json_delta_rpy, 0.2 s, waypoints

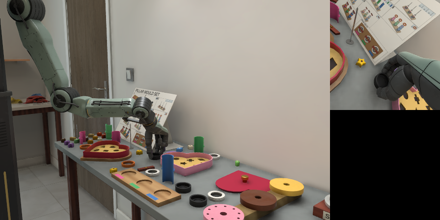R 432 -394 826, 0 0 -100, 98 18 0, 49, tips 20 22 148, 31 90 150, 8 90 150, -13 49 73. Base. Camera -554 -1303 1262, 75 64 -17, 65 -76 -1

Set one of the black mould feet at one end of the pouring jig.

{"arm": {"position": {"x": -0.6, "y": -0.9, "z": 7.9}, "grip": 0.30, "thumb": {"thumb_x": 0.7, "thumb_y": 10.5, "thumb_z": -1.6}, "index": {"index_x": -1.2, "index_y": -4.8, "index_z": -0.5}, "middle": {"middle_x": 0.0, "middle_y": -3.9, "middle_z": -1.4}, "ring": {"ring_x": 0.0, "ring_y": 1.0, "ring_z": -3.0}}}
